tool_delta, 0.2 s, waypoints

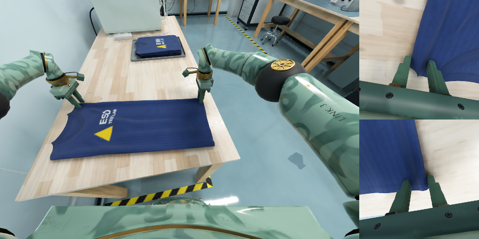R 110 461 451, -1 99 -15, -8 15 99, 31. L -514 460 418, 1 100 -8, 8 -8 -99, 30. Base. Head 0 56. Camera 483, 0 82 57, 100 0 0

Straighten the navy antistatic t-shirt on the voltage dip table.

R500500500500500500526 L500500498499499500525 B500500500
